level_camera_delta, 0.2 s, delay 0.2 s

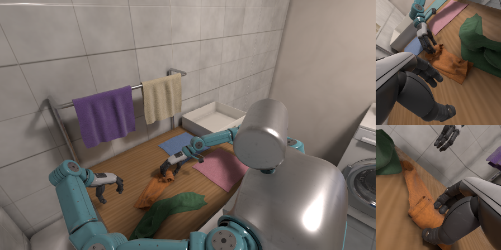R -109 735 719, -38 91 -18, -82 -42 -39, 42, tips 15 18 124, 21 74 126, 4 74 125. L -315 630 501, 1 100 0, -66 1 -75, 50, tips 15 -14 124, 21 -79 126, 4 -79 125. Base. Camera 762, -1 51 86, 100 1 0

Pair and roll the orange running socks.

R496505497498500504485t500507500i500490500m500492500 L500500500500500500501t500500500i500499499m500500500
